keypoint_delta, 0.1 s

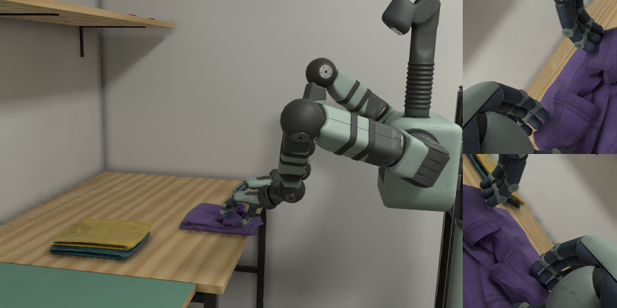R 45 454 1440, -46 89 -1, -88 -46 -9, 36, tips 13 15 104, 18 65 105, 3 63 105, -10 63 103. L 18 455 1323, -42 89 20, 78 46 -42, 36, tips 13 -15 104, 18 -65 105, 3 -63 105, -11 -64 103. Base. Camera 497, 0 20 98, 100 -2 0

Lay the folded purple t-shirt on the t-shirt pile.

R504498499504501500496497500t500498500i500501500m500504501r499503499 L503497500504502497497498501t500503500i500498500m500497500r501499499
